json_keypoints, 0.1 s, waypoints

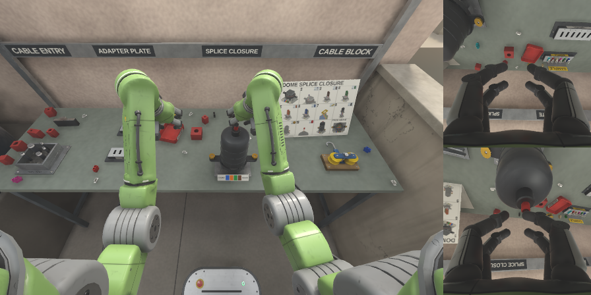R 622 -68 1111, 49 15 -86, -25 97 2, 21, tips 18 -20 146, 18 16 143, -18 20 146, -18 -21 146. L 583 191 1134, 50 0 -87, 0 100 0, 32, tips 18 24 147, 18 -24 147, -18 -24 147, -18 24 147. Base. Head 0 52. Camera 101 3 1600, 62 0 -79, 0 -100 0
{"right": {"points": [562.9, -85.7, 1214.1, 626.9, -87.6, 1110.6, 616.7, -48.3, 1111.5], "thumb": [18.2, -20.5, 146.5], "index": [18.4, 16.1, 143.2], "middle": [-18.4, 20.5, 146.2], "ring": [-18.4, -20.8, 146.2]}, "left": {"points": [523.1, 191.3, 1237.4, 583.0, 217.2, 1133.5, 583.2, 165.6, 1133.5], "thumb": [18.0, 23.9, 146.7], "index": [18.4, -23.8, 146.7], "middle": [-18.4, -24.0, 146.6], "ring": [-18.4, 23.6, 146.7]}, "base": [0.0, 0.0, 0.000], "head": [-0.001, 0.909]}

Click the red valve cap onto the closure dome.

{"right": {"points": [563.4, -86.9, 1181.0, 629.4, -103.2, 1077.0, 613.4, -41.0, 1076.9], "thumb": [18.2, -21.0, 146.4], "index": [18.4, 39.1, 152.1], "middle": [-18.4, 20.2, 146.1], "ring": [-18.4, -20.1, 146.1]}, "left": {"points": [525.9, 191.4, 1236.0, 586.3, 216.6, 1132.1, 585.8, 165.0, 1132.2], "thumb": [17.9, 23.9, 146.7], "index": [18.4, -23.9, 146.6], "middle": [-18.4, -23.2, 146.5], "ring": [-18.4, 22.8, 146.6]}, "base": [-0.1, 0.1, 0.000], "head": [0.013, 0.908]}
